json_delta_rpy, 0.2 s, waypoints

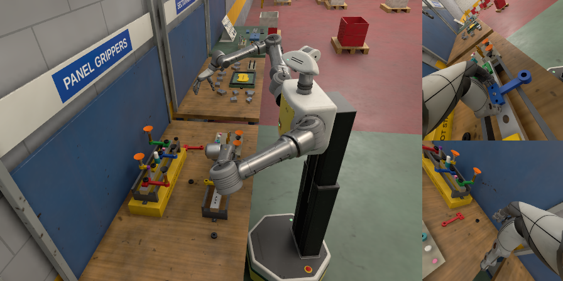R 501 -551 333, 0 0 -100, 98 20 0, 104, tips 9 -10 133, 25 112 135, 6 113 135, -11 113 131. L 434 -39 99, -3 1 -100, 22 98 1, 50, tips 13 -18 134, 27 -84 135, 8 -85 135, -12 -47 60. Base. Camera 499 1125 1134, -1 -81 -58, -100 5 -5

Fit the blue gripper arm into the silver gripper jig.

{"right": {"position": {"x": 0.1, "y": 0.2, "z": 0.1}, "thumb": {"thumb_x": 0.0, "thumb_y": 0.1, "thumb_z": 0.0}, "index": {"index_x": 0.0, "index_y": -0.1, "index_z": 0.0}, "ring": {"ring_x": 0.0, "ring_y": -0.1, "ring_z": 0.0}}, "left": {"position": {"x": 0.4, "y": 0.8, "z": -4.3}, "rotation": {"roll": 0.0, "pitch": 0.1, "yaw": 0.0}, "grip": 0.34, "thumb": {"thumb_x": 2.0, "thumb_y": -36.0, "thumb_z": -10.0}, "index": {"index_x": -2.1, "index_y": 18.7, "index_z": -3.9}, "middle": {"middle_x": -1.0, "middle_y": 18.0, "middle_z": -4.0}, "ring": {"ring_x": 0.0, "ring_y": -0.1, "ring_z": 0.0}}, "base": {"forward": 0.1, "left": 0.0, "turn_left": 0.0}}
